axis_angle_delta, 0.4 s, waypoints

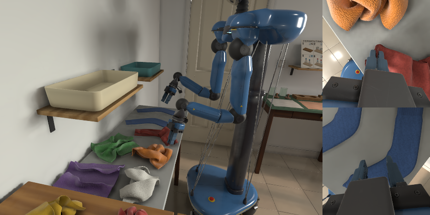R 458 -218 99, 43 31 -85, 57 -82 0, 44. L 408 273 20, 25 20 -95, 63 -77 0, 5. Base. Camera 433 1207 577, 3 -94 -35, -100 -5 2

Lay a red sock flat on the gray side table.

right position: 0.0 0.0 0.0
left position: -1.7 0.2 2.2; rotation: 0.63 0.66 -0.41 0.2; gripper: 0.4
base: 0.0 0.0 0.0
